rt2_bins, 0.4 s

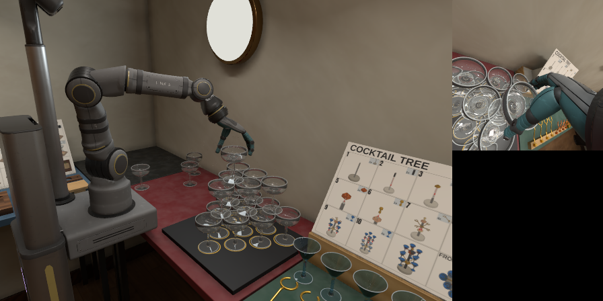R 372 -258 1146, -3 -2 -100, 77 -64 -1, 81, tips 13 -14 102, 18 90 103, 3 89 105. Base. Camera -242 -945 1447, 61 73 -31, 77 -64 2

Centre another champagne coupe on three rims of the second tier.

0 128 128 140 129 126 128 0 128 130 129 128 127 129 128 128 128 128 128 128
